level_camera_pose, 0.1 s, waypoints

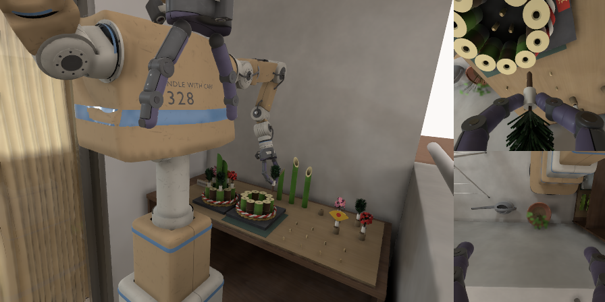R -34 25 310, 0 100 0, 59 0 81, 126, tips 0 -74 146, 0 74 147. L 226 369 1039, 22 91 -34, 83 0 56, 10, tips 0 14 146, 0 -13 147. Base. Camera 560, 1 23 97, 100 -5 0
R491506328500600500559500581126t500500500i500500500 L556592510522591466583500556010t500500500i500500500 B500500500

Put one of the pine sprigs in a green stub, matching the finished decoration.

L548593509514591462594500534000t500491497i500514494
